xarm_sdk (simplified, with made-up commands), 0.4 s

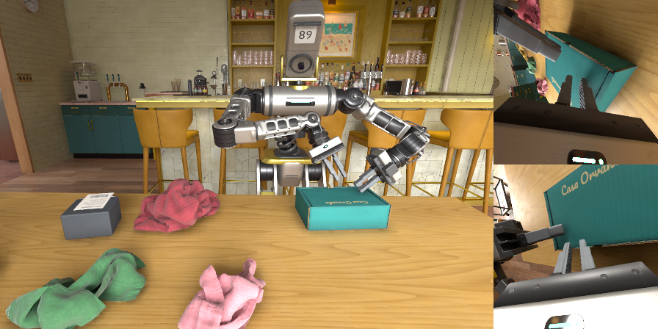R 366 96 115, 38 45 -81, 9 -89 -46, 16. L 404 150 94, 16 -78 -61, -1 61 -79, 15. Base. Camera 1204 -210 402, -96 -1 -28, 0 100 0
right.set_servo_cartesian([366.5, 95.5, 115.3, -150.5, -22.2, -6.1])
right.set_gripper_position(125)
left.set_servo_cartesian([404.4, 149.7, 93.7, -127.7, 5.2, -172.3])
left.set_gripper_position(117)
base.move(0.0, 0.0, 0.0)

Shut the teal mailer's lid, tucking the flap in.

right.set_servo_cartesian([453.6, 7.7, 129.2, -173.6, -41.6, 19.8])
right.set_gripper_position(203)
left.set_servo_cartesian([403.4, 149.6, 96.4, -127.9, 5.0, -172.5])
left.set_gripper_position(120)
base.move(-0.1, 0.1, 0.0)
